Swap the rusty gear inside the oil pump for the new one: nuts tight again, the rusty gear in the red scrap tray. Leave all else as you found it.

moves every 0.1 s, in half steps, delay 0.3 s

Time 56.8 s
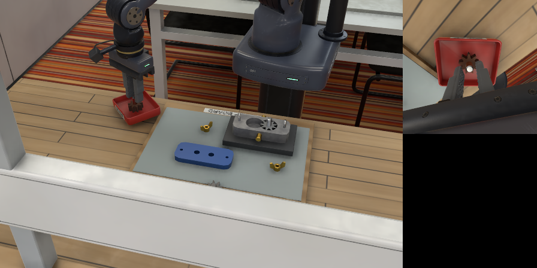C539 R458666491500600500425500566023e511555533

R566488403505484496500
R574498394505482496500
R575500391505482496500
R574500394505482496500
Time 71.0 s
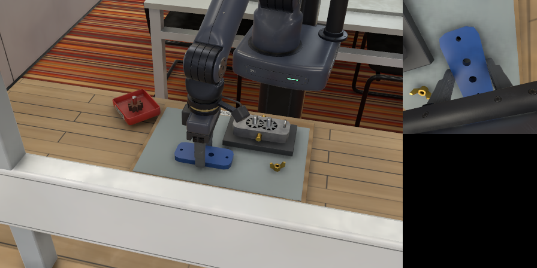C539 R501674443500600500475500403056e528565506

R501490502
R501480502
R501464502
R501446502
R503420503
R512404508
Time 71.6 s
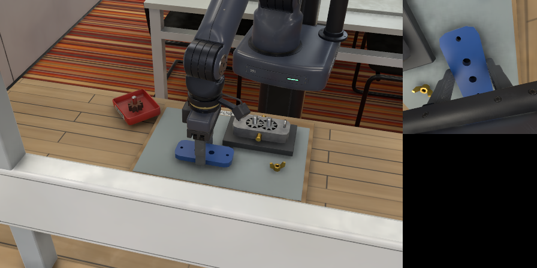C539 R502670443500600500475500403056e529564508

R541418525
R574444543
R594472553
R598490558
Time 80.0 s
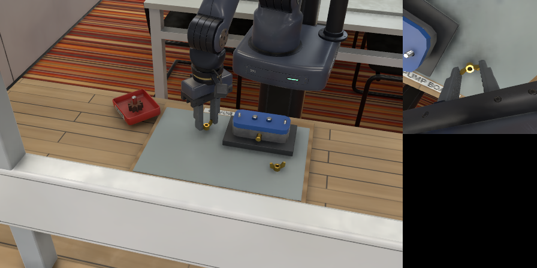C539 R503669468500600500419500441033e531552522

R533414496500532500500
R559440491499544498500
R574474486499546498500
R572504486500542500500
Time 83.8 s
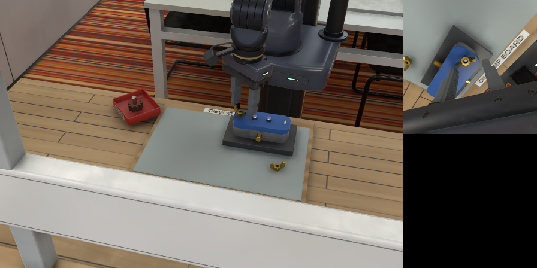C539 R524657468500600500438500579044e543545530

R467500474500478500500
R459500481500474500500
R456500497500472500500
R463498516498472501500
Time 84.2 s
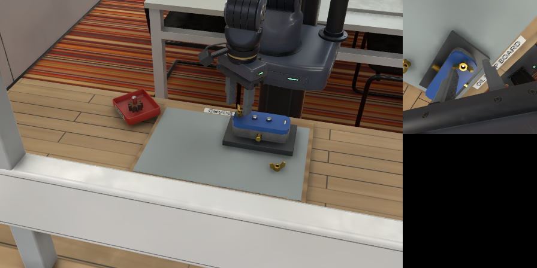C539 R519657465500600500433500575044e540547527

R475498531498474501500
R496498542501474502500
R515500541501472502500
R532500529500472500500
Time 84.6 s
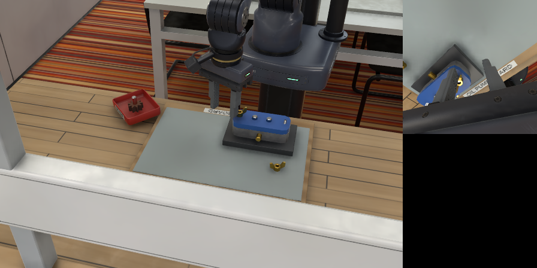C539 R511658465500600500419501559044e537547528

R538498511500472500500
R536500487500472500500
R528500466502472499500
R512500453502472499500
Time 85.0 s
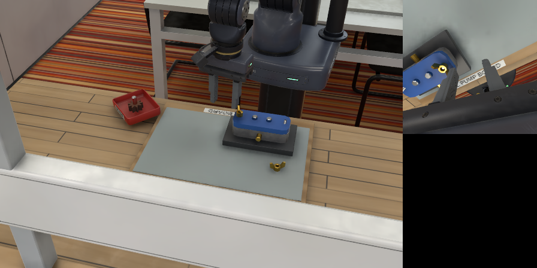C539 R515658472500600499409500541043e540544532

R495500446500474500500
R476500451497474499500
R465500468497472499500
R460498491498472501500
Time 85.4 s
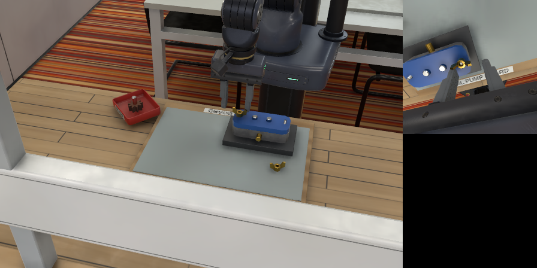C539 R519658465500600501402500521044e540547525

R462498512501474502500
R473500531501474502500
R491500544500472500500
R510500543500472500500
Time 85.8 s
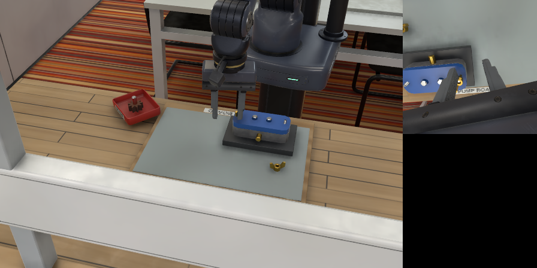C539 R513658459500600500400500500044e537549523

R524498531500474500500
R538498510500474500500
R541500491500472500500
R538500471500472500500
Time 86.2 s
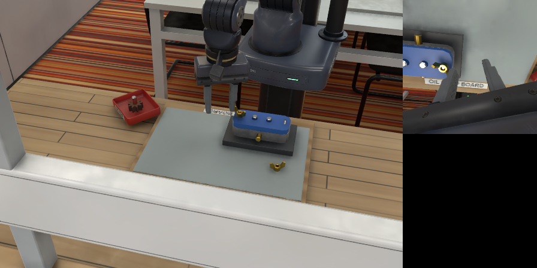C539 R512658467500600500402500479043e538546528

R528500454500472500500
R510500447500472500500
R493500453500474500500
R474498471499474498500
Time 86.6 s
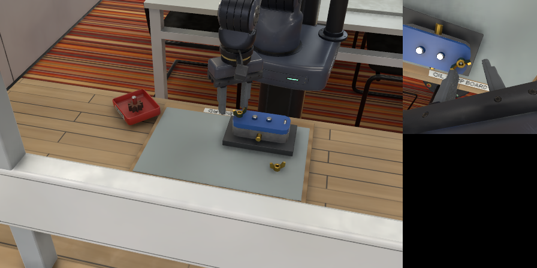C539 R519658463500600500409500460043e541548525

R462498489497472499500
R459498511498472501500
R466500530501474502500
R483500540501474502500
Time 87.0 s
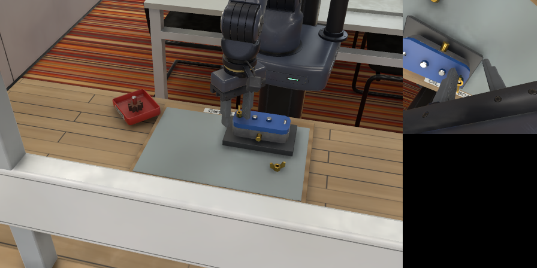C539 R517658455501600500419501441044e538551520

R502498540500472500500
R526498531500472500500
R539500520500474500500
R532500516500484500500
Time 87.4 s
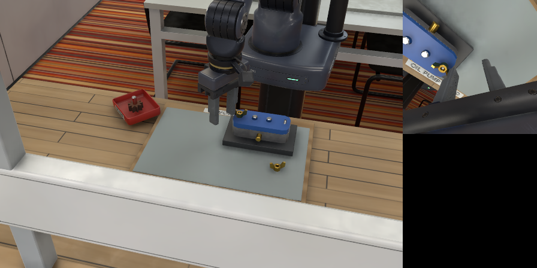C539 R512658461500600500433500426043e537549524

R520498514
R519498506
R522502496
R513502495
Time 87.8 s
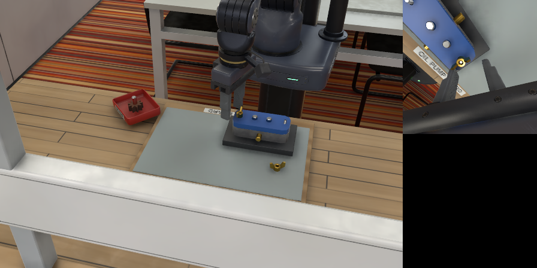C539 R518658464500600500445499417044e540547527

hold
hold
hold
R501500502500500500475
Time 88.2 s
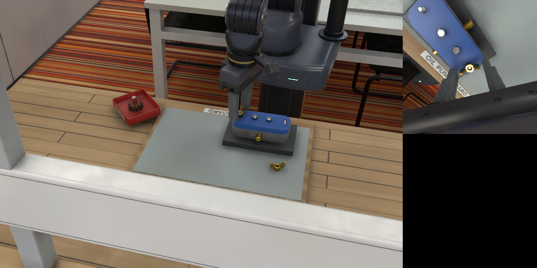C539 R521658464500600500445500417044e541547526

hold
hold
hold
hold
hold
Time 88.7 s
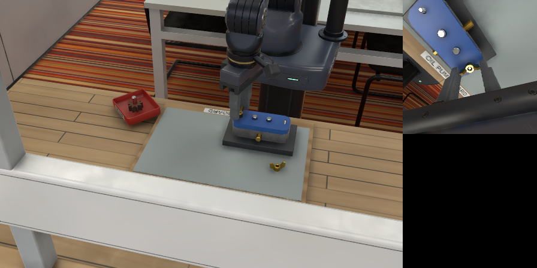C539 R522659464500600500445500417033e541547526

R499498503500522500500
R499498503500560500500
R499498503499586498500
R501498502499596498500
R501498502500590500500
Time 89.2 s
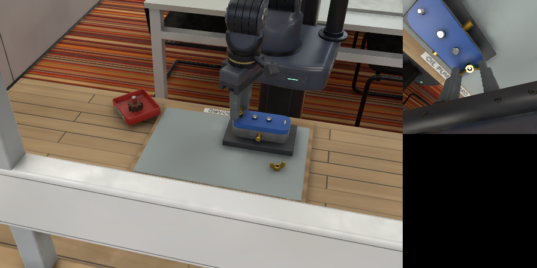C539 R522659464500600500434500425033e541547526

R498498501501580497500
R498498501499566498500
R498498501499552498500
R498498501500540500500
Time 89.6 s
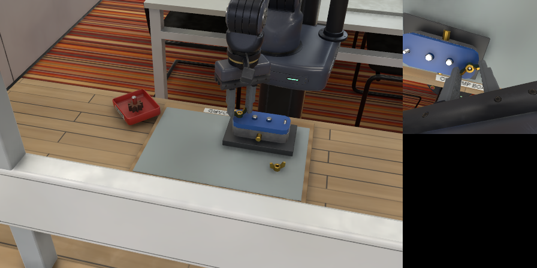C539 R522659464500600500402500483033e541547526

R498498501500532500500
R498498501500520500500
hold
hold
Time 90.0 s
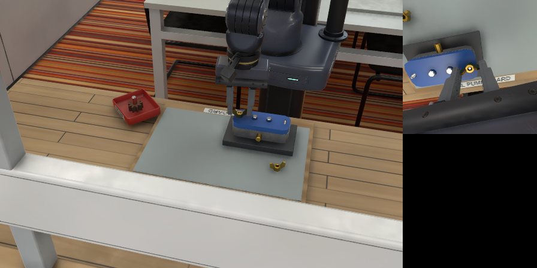C539 R522659464500600500402500519033e541547526

R498498501500502500511
hold
hold
hold
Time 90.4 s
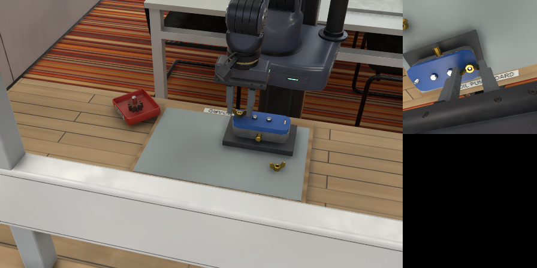C539 R522659464500600500403500525033e541547526

R501496502
R501484502
R504472499
R515464477500492500500
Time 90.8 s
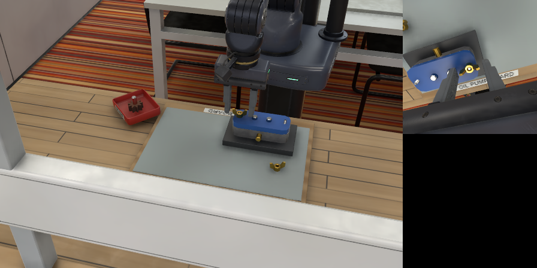C539 R521658464500600501403500525044e541547526

R531462452500484500500
R553476423500474500500
R565494405499468498500
R566516403499466498500
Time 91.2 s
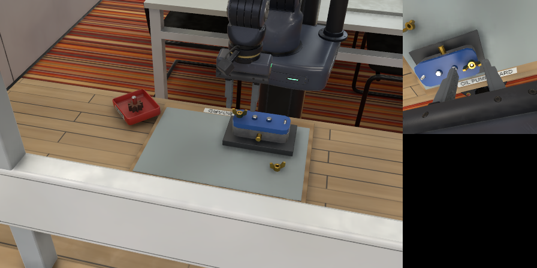C539 R524652460500600500402500521044e543546526

R559534412498468501500
R539554443498478501500
R517564477497488499500
R504552494497494499500
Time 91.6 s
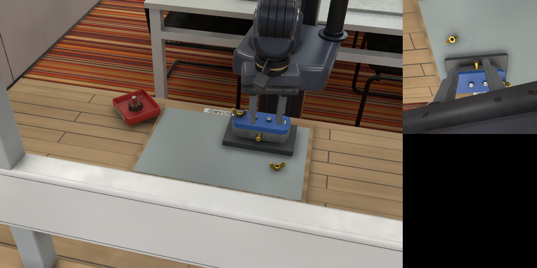C539 R537653440500600501400500498044e548556511

R500532500
R499514503
R499504503500500500500
R499498503
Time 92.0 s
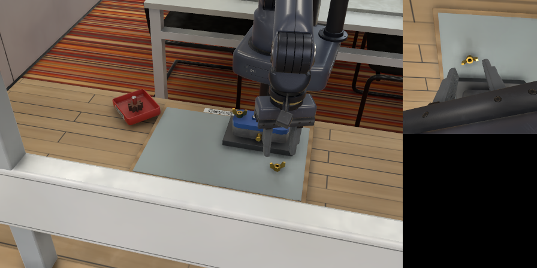C539 R541665434500600500401500489044e548561505

hold
hold
hold
R499506503
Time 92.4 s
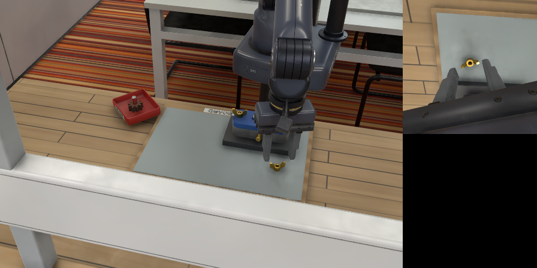C539 R541666434500600500401500489044e548562504

R499512503
R499520503
R501524502
R501520502
R499512503
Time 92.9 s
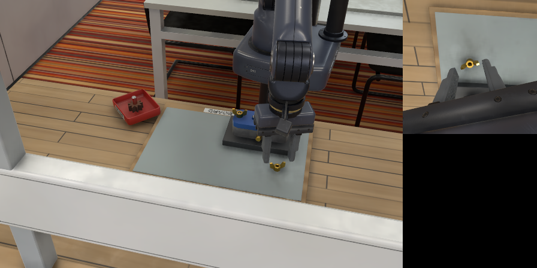C539 R541669434500600500401500489044e548563503

hold
R499500503
R501498502500500500476
hold
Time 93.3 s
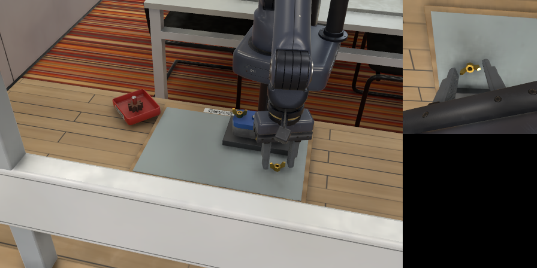C539 R541672434500600500401500489044e548564502

hold
hold
R499500503
hold
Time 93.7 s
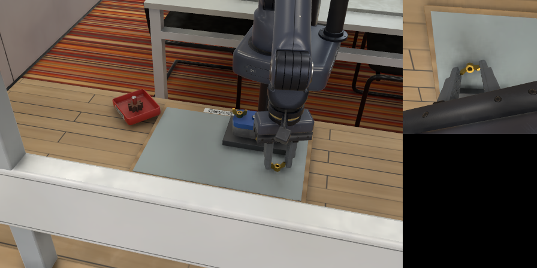C539 R541672434500600500401500489033e548564502

R499502503
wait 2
R499494503
R499484503
R499464503
R499446503
R500420506
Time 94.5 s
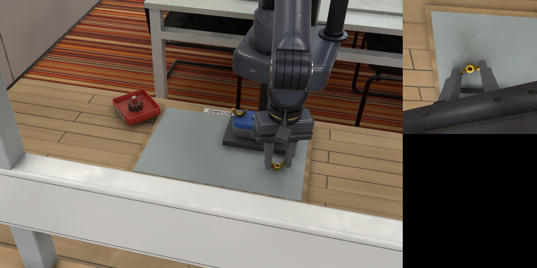C539 R541671434500600500401500489033e548564503

R504402518
R512416549
R519446580
R521478592
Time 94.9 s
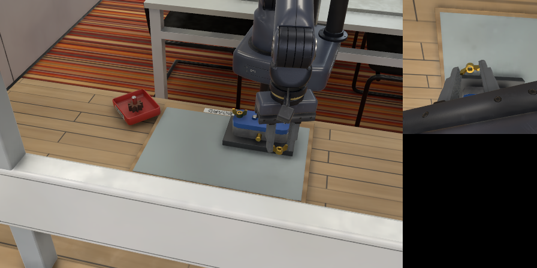C539 R541654435500600500401500489033e549557510

R519502587
R511522560
R506530534
R503526514
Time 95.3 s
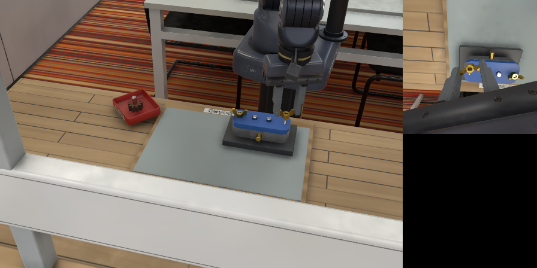C539 R546649453500600500401500489033e551546525

R500518506
hold
hold
hold
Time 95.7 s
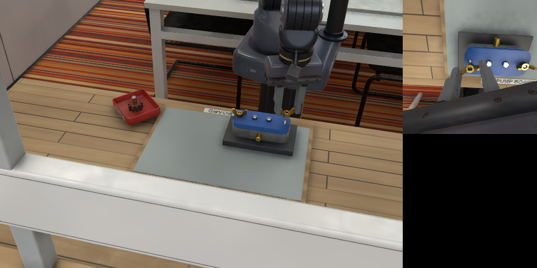C539 R547654457500600500401500489033e552546525

R500502500
R498504501
R499506503
R499508503
R499510503
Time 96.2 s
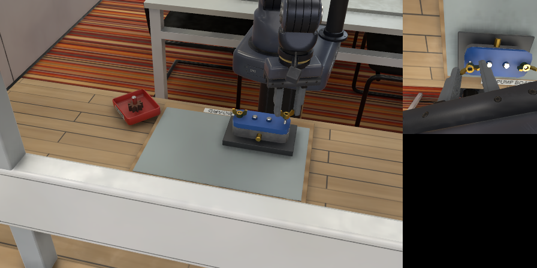C539 R547655457500600500401500489033e552546525

R499510503
R499508503
hold
R499498503
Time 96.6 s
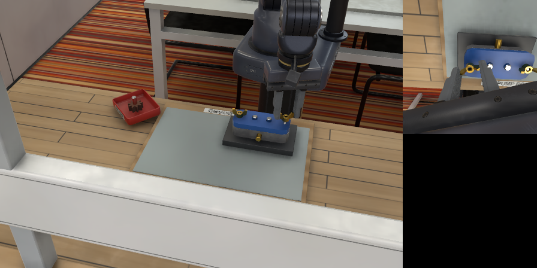C539 R547657457500600500401500489033e551547524

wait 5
R499498503500530500500
R499498503500564500500
R499498503499586498500
R499498503499598498500
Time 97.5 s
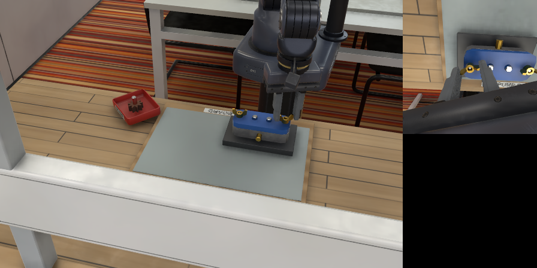C539 R547658457500600500400500492033e551547524

R499498503499600498500
R501498502499592498511
R501498502499556498500
R500498500499520498500
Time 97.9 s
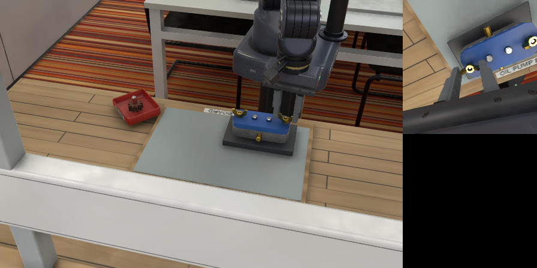C539 R547658457500600500417500555033e551547524

hold
R501500504
R509498514
R517498522
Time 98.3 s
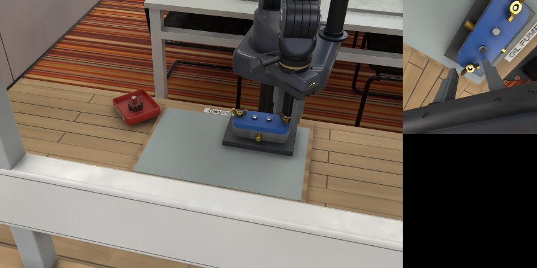C539 R547657457500600500441500581044e551547524

R509498524
R495498521
R485498506
R481500490500498500500
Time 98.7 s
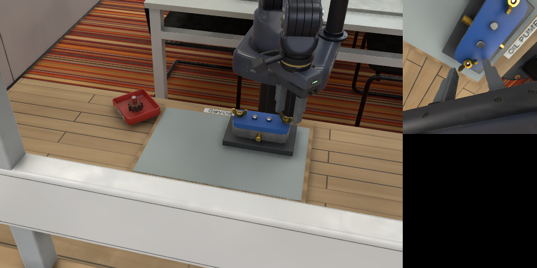C539 R549657460500600500440500580044e552546526

R475500477500488500500
R467500474500478500500
R458500484501474502500
R454500498501474502500
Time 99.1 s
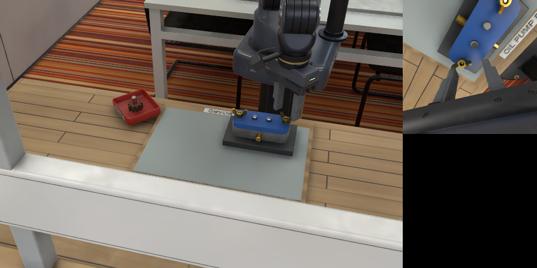C539 R546657460500600500439500579043e551546525

R462498518498474501500
R476498532498472501500
R498498541501472502500
R517500541501472502500
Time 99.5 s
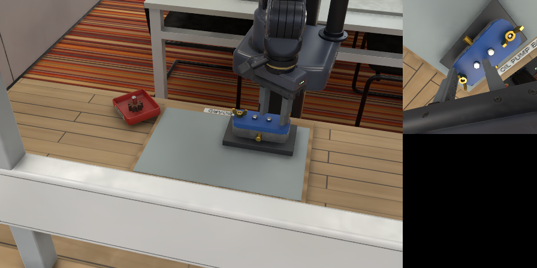C539 R538658458500600500425500566044e547547524

R532500529500472500500
R538498510500472500500
R535498485500474500500
R526500467500474500500
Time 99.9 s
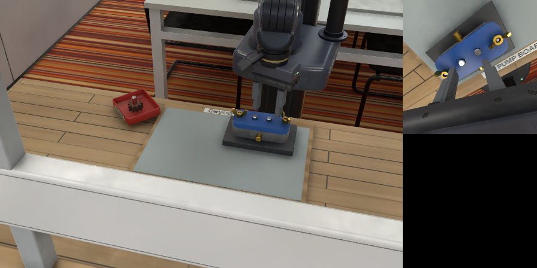C539 R539658466500600500413500548043e549544529

R510500452500472500500
R493500445499472498500
R474500454499474498500
R464500471500474500500
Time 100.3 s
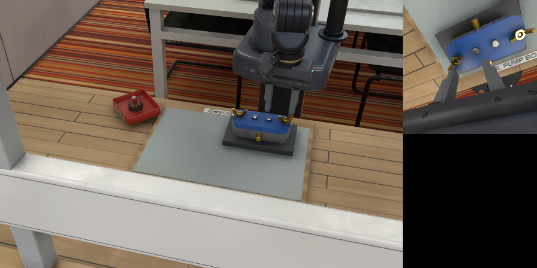C539 R545658461499600500404499529043e551546525

R459498494498472501500
R462498514498472501500
R474500533500474500500
R490500542501474502500
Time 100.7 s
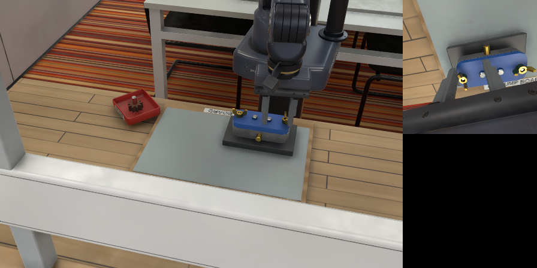C539 R539658453500600500400500509044e548549520

R509498541501472502500
R524498531500472500500
R538500510500472500500
R543500490500472500500
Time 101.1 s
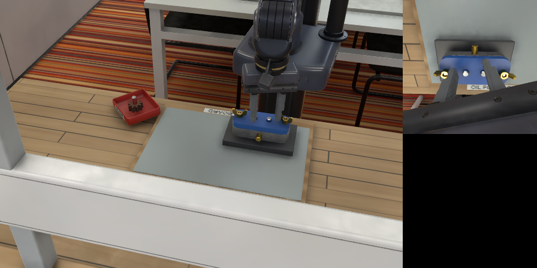C539 R536658459500600500401500488043e547547525

R538500469500474500500
R525498452500474500500
R508500448500472500500
R490500457500474500500
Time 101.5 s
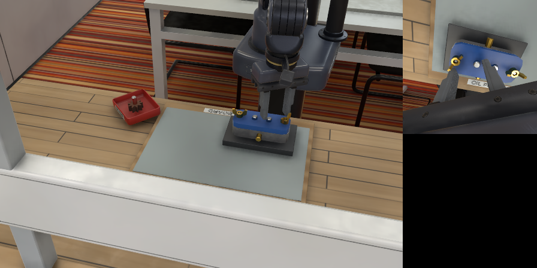C539 R543658459500600500406500467043e550547524

R471500472499474498500
R460498489499472498500
R460498513498472501500
R469498531499474503500
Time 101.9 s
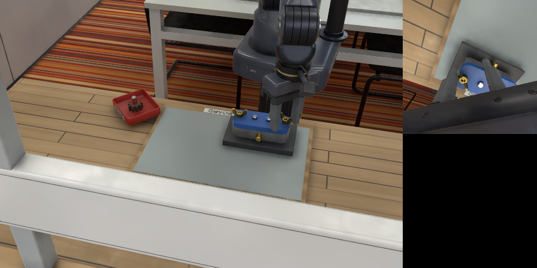C539 R544658449500600500414500449044e549551517

R483500540501472502500
R502500540500472500500
R526500529500474500500
R539498520500476500500
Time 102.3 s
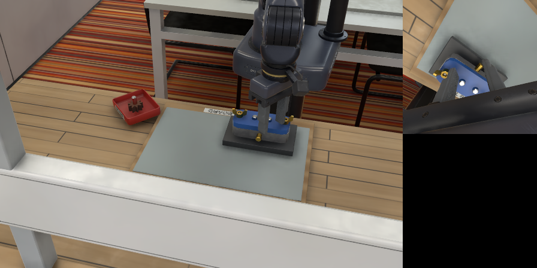C539 R537658452500600500427500432043e547549520

R533498515500484500500
R521498511500494500500
R518500504
R520500497
